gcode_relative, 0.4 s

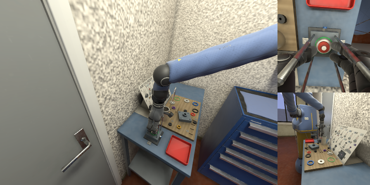R 559 -5 91, -1 0 -100, -93 36 1, 31, tips 0 -27 177, 15 26 178, -15 26 178. Base. Camera 145 14 619, 81 17 -56, 20 -98 0

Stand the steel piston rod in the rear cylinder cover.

G91 G1 X-0.2 Y-0.5 Z88.2 A0.0 B0.0 C0.0 S30.6
